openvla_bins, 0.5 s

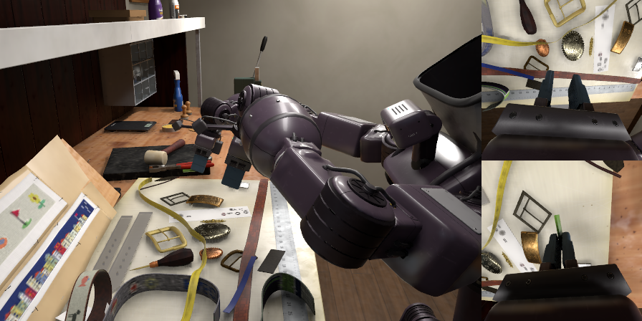R -126 18 1285, -31 92 22, 8 -21 97, 7. L -16 35 920, -31 83 47, 16 -44 88, 28. Camera 532, -1 -95 -32

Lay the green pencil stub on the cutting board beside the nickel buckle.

118 155 157 148 129 125 1 133 132 117 108 130 131 76
